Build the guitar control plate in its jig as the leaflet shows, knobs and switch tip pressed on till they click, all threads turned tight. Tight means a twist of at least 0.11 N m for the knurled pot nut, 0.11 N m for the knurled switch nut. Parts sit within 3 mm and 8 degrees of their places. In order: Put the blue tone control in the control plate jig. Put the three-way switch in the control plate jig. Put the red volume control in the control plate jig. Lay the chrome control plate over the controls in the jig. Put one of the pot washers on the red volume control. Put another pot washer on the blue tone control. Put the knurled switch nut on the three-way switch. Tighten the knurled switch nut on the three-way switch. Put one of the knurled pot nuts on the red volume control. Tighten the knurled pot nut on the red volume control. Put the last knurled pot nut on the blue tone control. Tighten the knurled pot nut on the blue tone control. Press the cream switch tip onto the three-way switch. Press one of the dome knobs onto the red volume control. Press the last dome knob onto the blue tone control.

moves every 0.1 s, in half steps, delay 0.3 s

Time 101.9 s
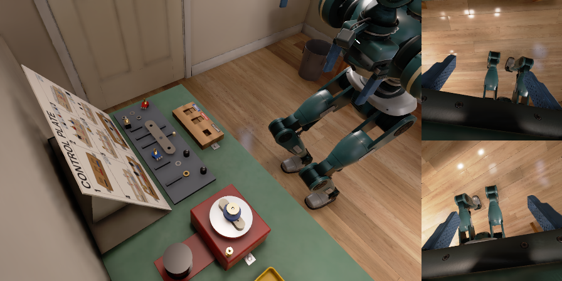C551 R553593468500600499466501594110e579552538 L581598370500600500465500594110e649556342

hold
B503501503
B513502511
B525504521
B538507531
B548510540
B555512547
B560512552
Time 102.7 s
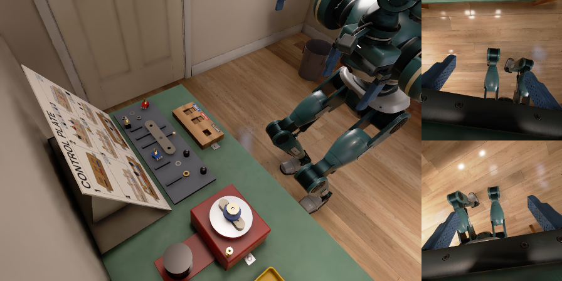C551 R547593460500600499462501592110e572552533 L579598363500600500461500592110e649556340

B563513554
B563513554
B560513551
B555512547
B547510541
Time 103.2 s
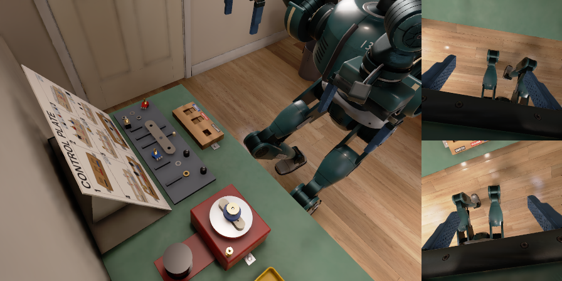C551 R522593422500600499445501584110e535552500 L571598333500600500445500584110e644556323

B536507532
B525505522
B513502511
hold
hold
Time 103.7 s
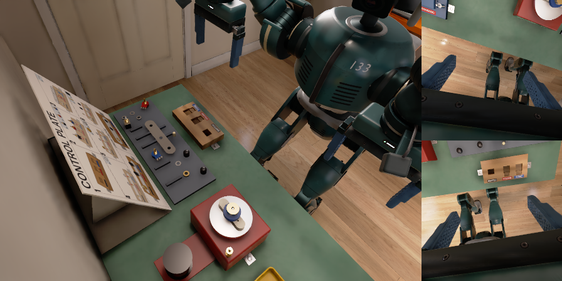C551 R507593387501600500433501575110e507552464 L569599306500600501433500574110e643556307

hold
hold
hold
hold
R497506499500502500460
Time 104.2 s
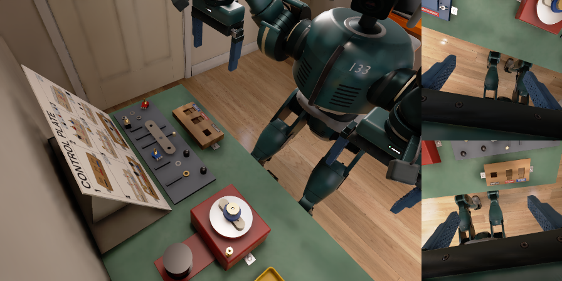C551 R506593385500600499433501574110e504552459 L570598305500600500432500574110e643556305

R485536492500518500460
R467568483501536502460
R447584473503544501460e482516477
R431582467500544500460
R422580462498544501460e466536463
R420578459498544501460e465540455
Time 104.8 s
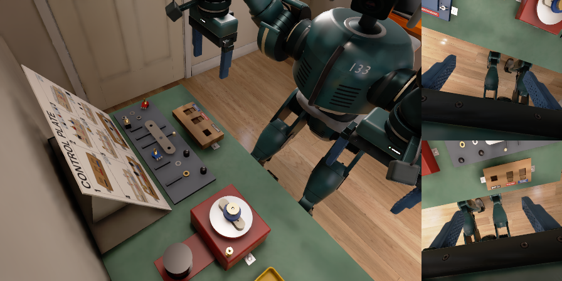C551 R503600383500600500443500582089e502554458 L569598305500600500432500574110e643556305

R420580459500544500462e464548453
R423584460500544500500e467552454
R430590465499544503500
R440596469499544503500e472558460
R452604474498544501500
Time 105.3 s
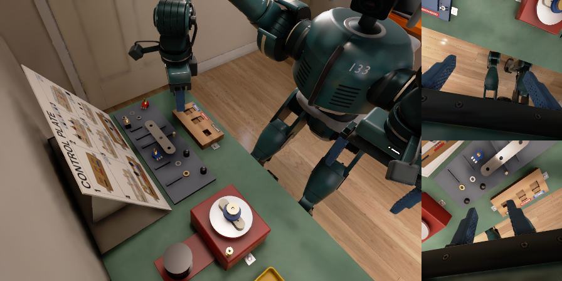C551 R483622373501600500480500598044e494563447 L569598305500600500432500574110e643556305

R462606481498544501500
R474588488499544503500
R485566492499540503500e488540488
R495534494498526501500e490530498
R499512498
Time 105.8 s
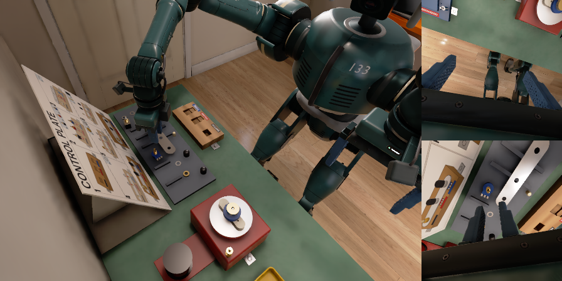C551 R468648366501600500521499598024e487578437 L569598305500600500432500574110e643556305

hold
hold
R497514504500500500495
R497526508
R499530507
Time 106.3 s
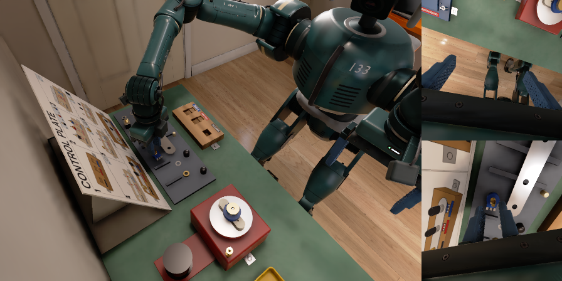C551 R467657365500600500540500592024e485584435 L569598305500600500432500574110e643556305

R499522503
R500516500
hold
R500504500
R500500500500498500481
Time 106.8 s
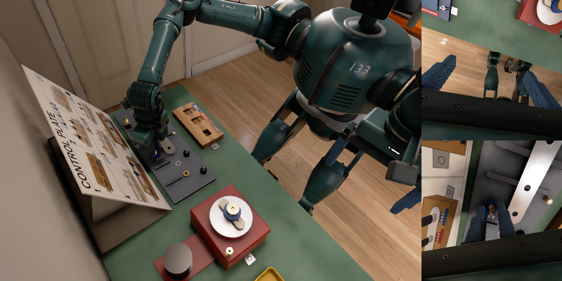C551 R466663366500600500540500592019e484586436 L569598305500600500432500574110e643556305

R500500500
hold
hold
hold
hold
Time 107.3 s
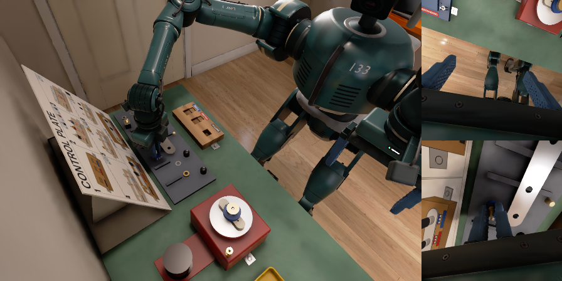C551 R466664366500600500539500592009e484587435 L569598305500600500432500574110e643556305

R500480500500474500500
R502464504500446500500
R517462530500434500500
R531476560500434500500e499482567
R541484580500434500500
R545490589502434499500
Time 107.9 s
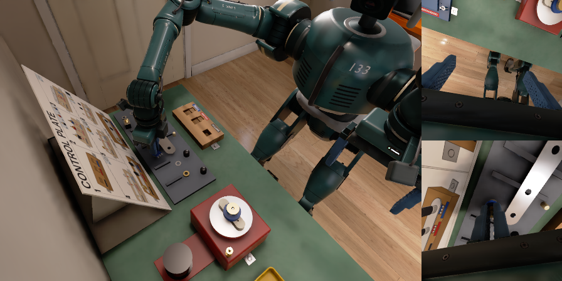C551 R466660366500600500521500598008e484586437 L569598305500600500432500574110e643556305

R550496594502436499500
R550500594502436499500
R551504595502434499500e519518600
R549508592503434496500e521534594
R538512573501434497500e520544577
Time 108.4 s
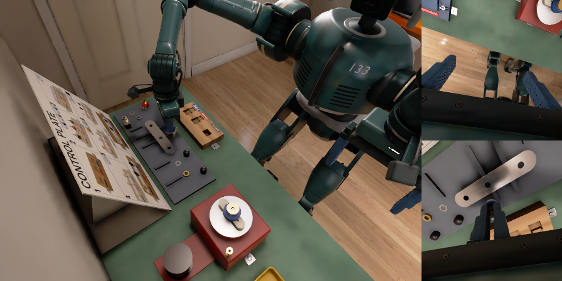C551 R477656386499600499461500592008e485584460 L569598305500600500432500574110e643556305

R526514554502438499500
R514510529502462499500
R506502508502486499500
R500500500
hold
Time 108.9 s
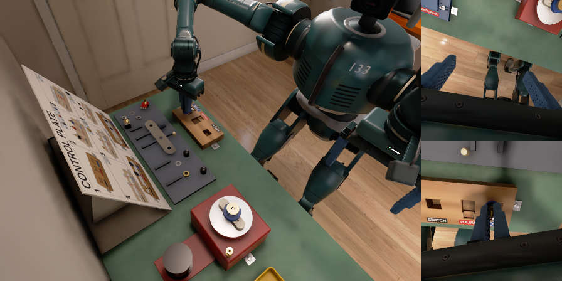C551 R487658407500600499415500553008e490593482 L569598305500600500432500574110e643556305

hold
R502502504
R501502506
R500506504
R499508503
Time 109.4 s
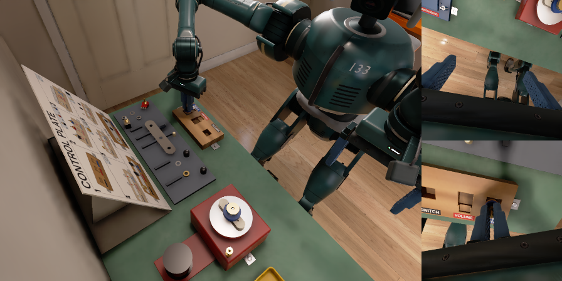C551 R488658408500600500412500548008e490593483 L569598305500600500432500574110e643556305

R500510500
R500510500
R500510500
R500510500
hold
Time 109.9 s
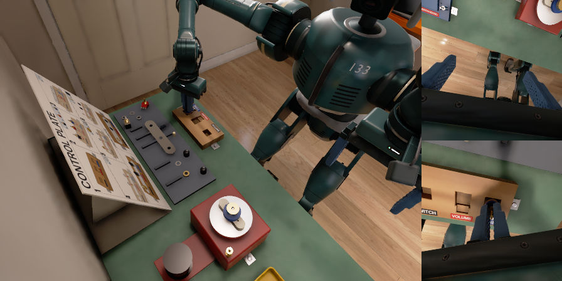C551 R488660409500600500412500548008e490594484 L569598305500600500432500574110e643556305

R500502500
hold
hold
R500500500500500500513
hold
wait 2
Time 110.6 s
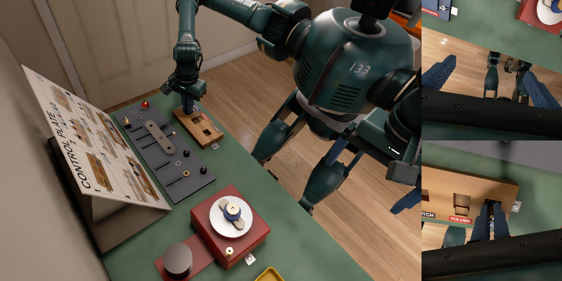C551 R488662409500600500412500548008e490595484 L569598305500600500432500574110e643556305

hold
hold
R500478500500508500503
R495458498500518500500
R466458490500522500500
R434470479500522500500
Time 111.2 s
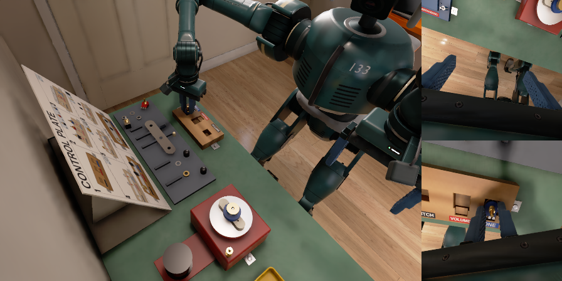C551 R488662409500600500412500548021e490595484 L569598305500600500432500574110e643556305

R411482472500522500500
R398488469500524500500e484480452
R393494467500524500500e483482446
R393496467500522500500e482488440
R393502467500520500500e482494431
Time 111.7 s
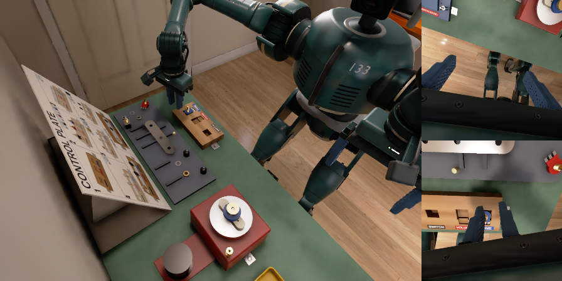C551 R476653405500600500423500564024e488592479 L569598305500600500432500574110e643556305

R396506468499522503500e482500426
R414512475499522503500e486504435
R439512481499520503500
R469510491501512502500
R489504496501506502500
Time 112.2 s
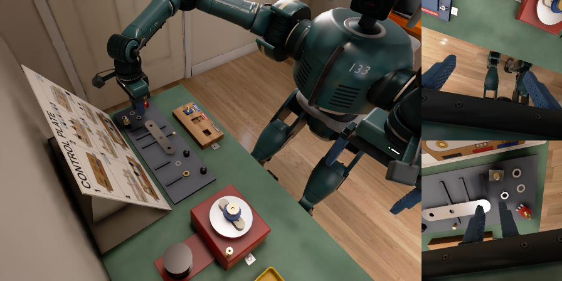C551 R448653397501600500438501578024e484589462 L569598305500600500432500574110e643556305

hold
hold
R501514502500500500495
R501528502
R499532503
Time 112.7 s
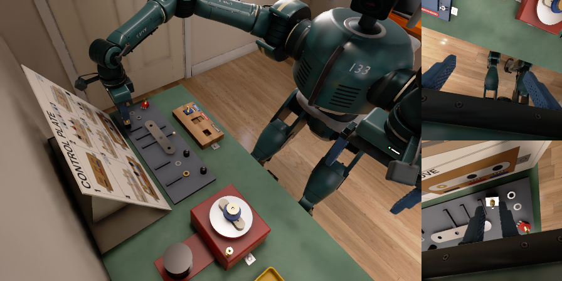C551 R439654394500600500446500584024e483590455 L569598305500600500432500574110e643556305

R498524501
R500516500
hold
R500502500
R500500500500500500481
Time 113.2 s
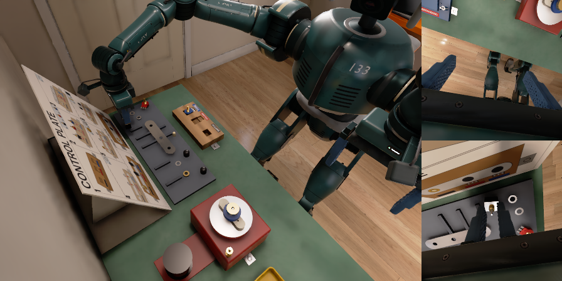C551 R439660394500600500446500584019e482592455 L569598305500600500432500574110e643556305

hold
hold
hold
hold
hold
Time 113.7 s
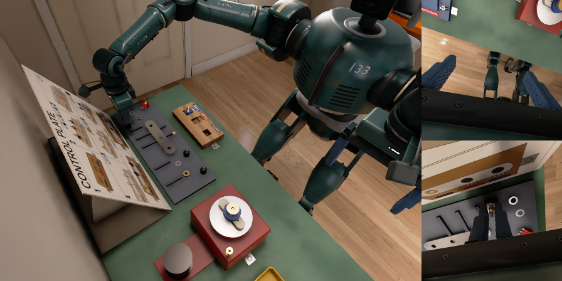C551 R439661394500600500446500584009e482593455 L569598305500600500432500574110e643556305

R500482500500496500500
R506464499500492500500
R538462495498490501500
R573476491500490500500
R599484488500490500500
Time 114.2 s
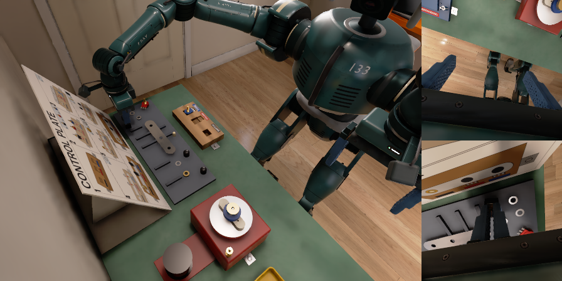C551 R439660394500600500445500584007e482592455 L569598305500600500432500574110e643556305

R609488487500492500500e510482529
R616492486500492500500
R616496486501490497500
R615500484501490497500
R616502486499492498500
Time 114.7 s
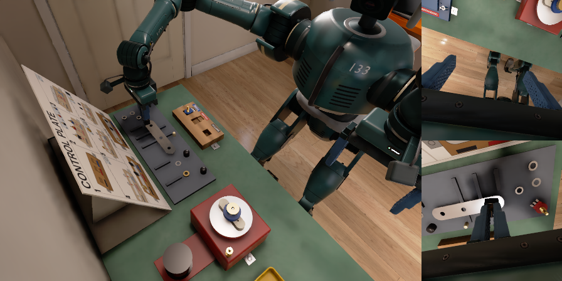C551 R459653392499600499438500579008e484588463 L569598305500600500432500574110e643556305

R616504486500492500500e501484484
R611508486500490500500e500480473
R591512487501490497500
R565512491501492497500
R536508496499494498500
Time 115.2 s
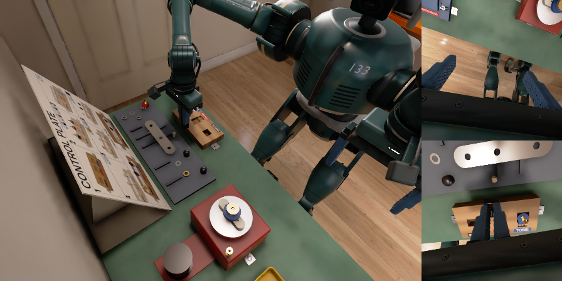C551 R490653389499600499432500573008e485585463 L569598305500600500432500574110e643556305

R513502498
hold
hold
hold
R497504499
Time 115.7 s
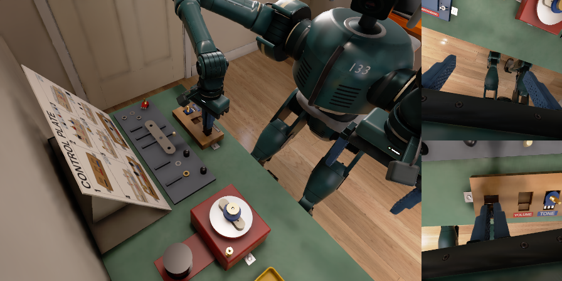C551 R505655387500600499427500569008e485583458 L569598305500600500432500574110e643556305

R496510497500498500500
R499512498
R500510500
R500510500
R500512500
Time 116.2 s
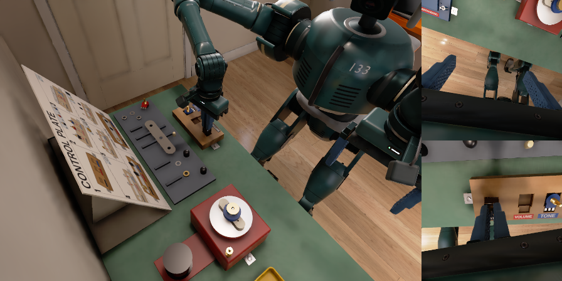C551 R504656387500600499427501568008e485583458 L569598305500600500432500574110e643556305

R499512498
R499510498
R499510498
R500510500
R500512500
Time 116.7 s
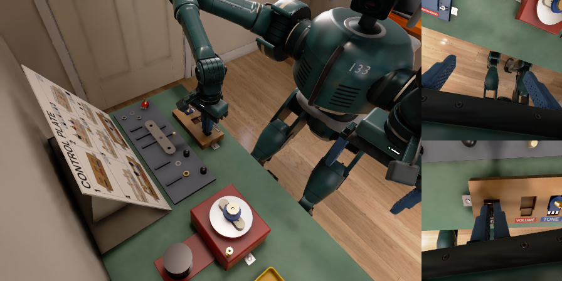C551 R505659387500600500427501568008e484585457 L569598305500600500432500574110e643556305

R498510501
R497506499
R499502498
hold
hold
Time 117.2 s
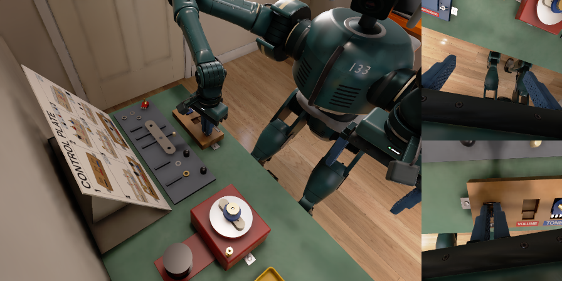C551 R505662387500600500427501568008e484586456 L569598305500600500432500574110e643556305

R500500500500500500512
hold
hold
hold
hold
hold
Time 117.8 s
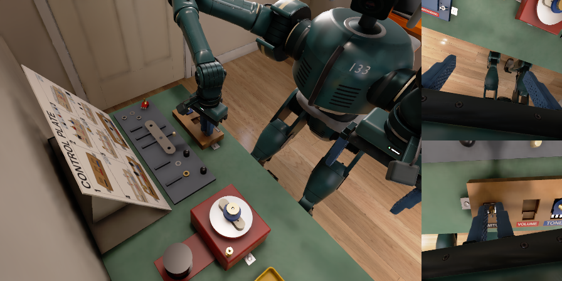C551 R505662387501600500427501568019e484586456 L569598305500600500432500574110e643556305

hold
R500476500500530500504
R495454503500562500500e509474514
R469456519500574500500e512480534
R441472538500576500500e511498559
R418484551500576500500e511512568
R407488556500574500500e513518567
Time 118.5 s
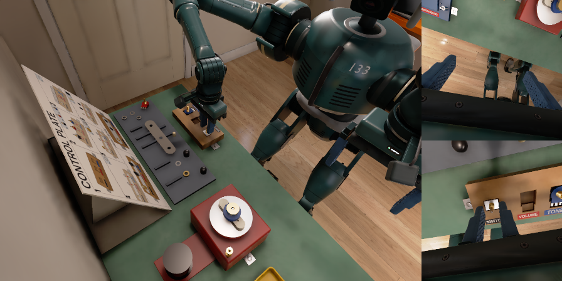C551 R504657387500600500443501582024e485583457 L569598305500600500432500574110e643556305

R404494558500574500500e514522560
R404498560501574502500
R404502560501574502500e509532542
R404506558500574500500
R404510558502574499500
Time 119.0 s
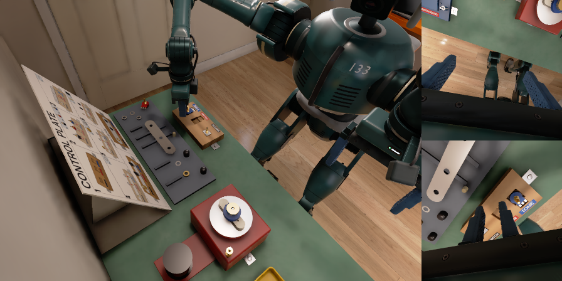C551 R483652399501600499510501599024e488586474 L569598305500600500432500574110e643556305

R410514557503574501500
R428518544501574502500
R447520532501570502500
R472512516501542502500
R491504504501514502500
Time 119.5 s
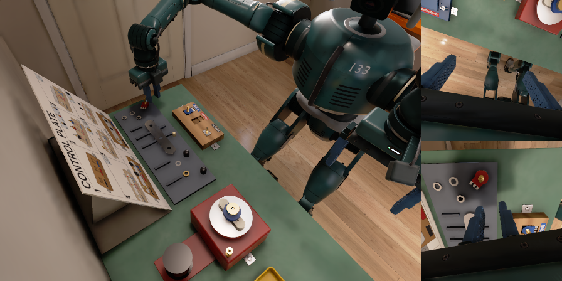C551 R457654415501600500571499570024e490593482 L569598305500600500432500574110e643556305

hold
hold
R502500499500500500500
R502502499500500500494
R501514497
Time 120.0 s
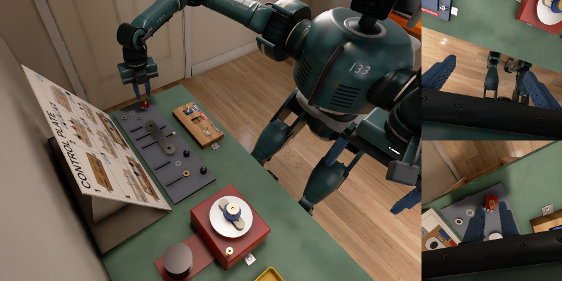C551 R450657419500600500590500543024e490594483 L569598305500600500432500574110e643556305

R501528497
R500530500
R500524500
R500516500
R500508500
R500504500
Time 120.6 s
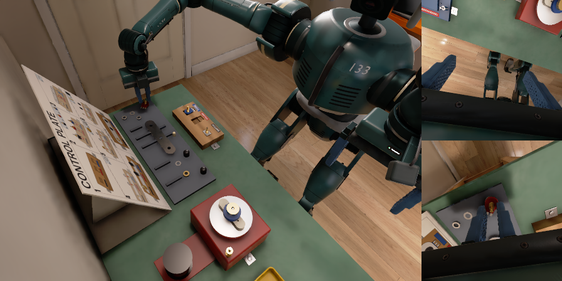C551 R450661419500600500590500543018e489595482 L569598305500600500432500574110e643556305

hold
R500500500500500500482
hold
hold
hold
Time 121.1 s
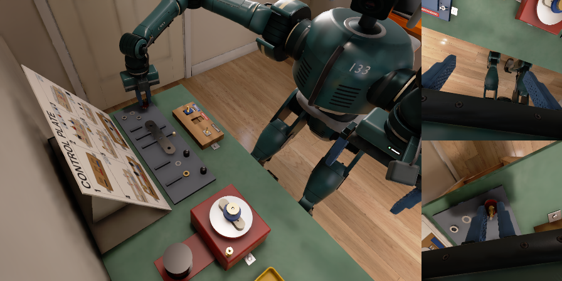C551 R450664419500600500590500543018e489596482 L569598305500600500432500574110e643556305

hold
hold
hold
hold
R500480500500456500500
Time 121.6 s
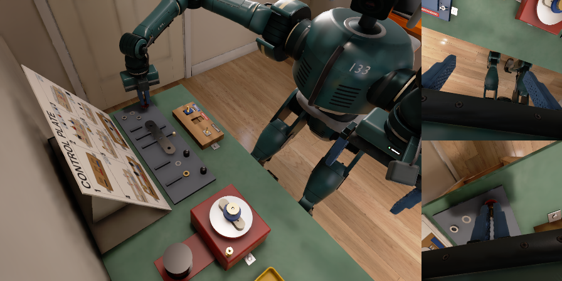C551 R450664419500600500590500543007e489596482 L569598305500600500432500574110e643556305

R505462497499412498500
R532454484499392498500
R564456471500392500500
R588456462500392500500
R602460457500392500500
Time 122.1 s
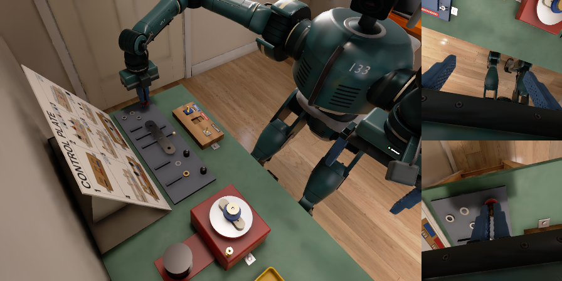C551 R451660419500600500573500569008e489596483 L569598305500600500432500574110e643556305

R606470453500394500500e497484488
R608480452501394497500e491478473
R606504453501392497500e488482466
R597530457499394498500e486490462
R572548470499392498500
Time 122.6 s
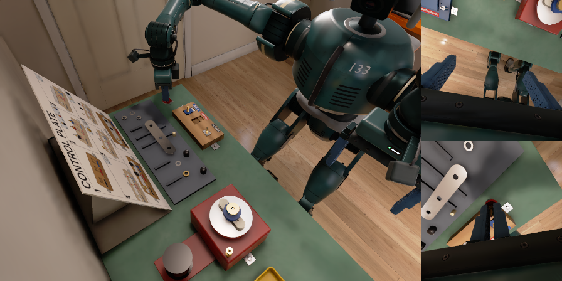C551 R474649409499600500482500598008e490593483 L569598305500600500432500574110e643556305

R540550483501400497500
R516532492501438497500
R504512498500478500500
R500502500
hold
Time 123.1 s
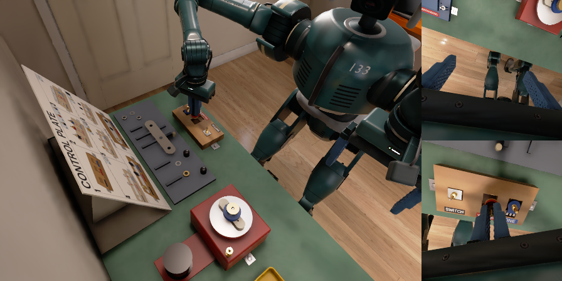C551 R495656400500600500408500539008e486592474 L569598305500600500432500574110e643556305

R500500500500498500500
R500504500500492500500
R498508501500486500500
R498510501500488500500
R500510500
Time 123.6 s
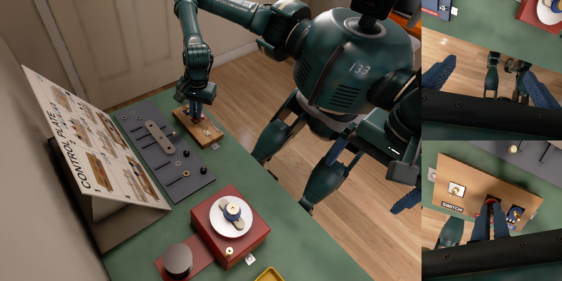C551 R495658399500600500404500529008e486593474 L569598305500600500432500574110e643556305

R500510500
R500510500
R500510500
R500508500
R500506500
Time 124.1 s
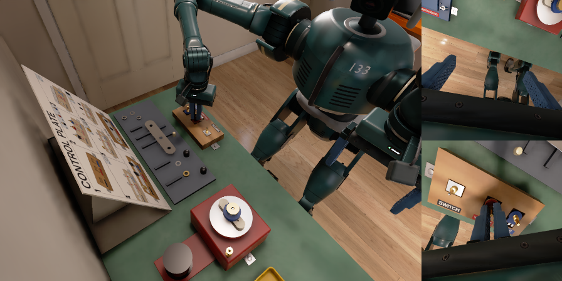C551 R495660400500600500403500522008e486594474 L569598305500600500432500574110e643556305

R500502500
hold
hold
R500500500500500500512
hold
hold
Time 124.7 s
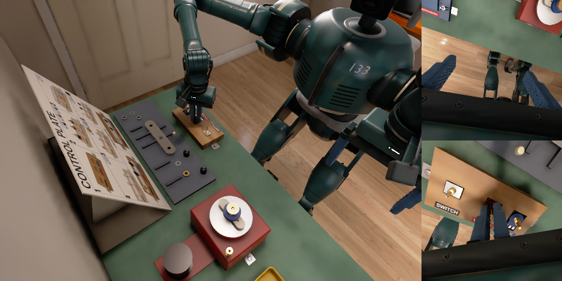C551 R495662400500600500403500523008e486594473 L569598305500600500432500574110e643556305

hold
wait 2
R500478500500542500526e503488501
R496456497500584500500e504478505
R480456490500602500500e502482495
R460472482500604500500e498486487
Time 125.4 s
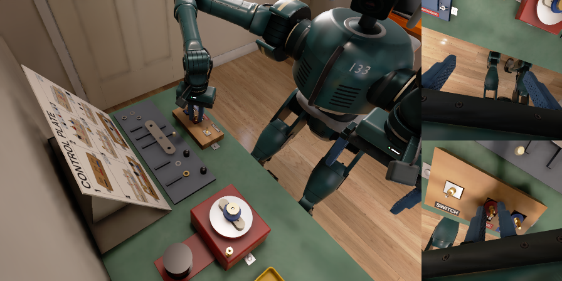C551 R495662400500600500403500523020e486594473 L569598305500600500432500574110e643556305

R443486474500602500500e495488476
R434494470500602500500e493490472
R431502469498602501500e492492466
R431510469498602501500e492494466
R431518471500602500500e492498460
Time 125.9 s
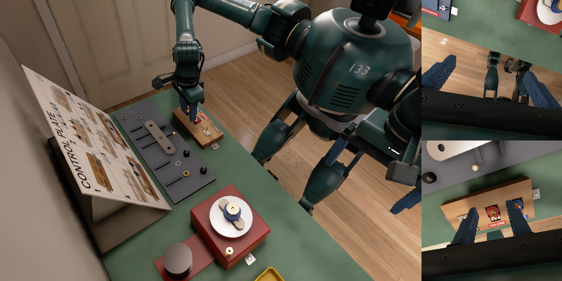C551 R488654396500600500455500589046e486590471 L569598305500600500432500574110e643556305

R435522472500602500500
R449524478501602502500
R466522485501594502500
R483514493499560503500
hold
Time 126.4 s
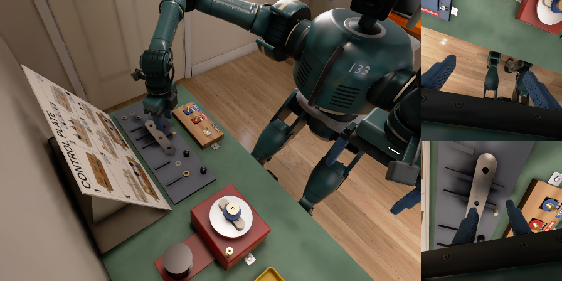C551 R469657388501600500546500589046e484589461 L569599305500600500432500574110e643556305

hold
R500498500500500500500
hold
R500502500500500500494
R500514500500498500500
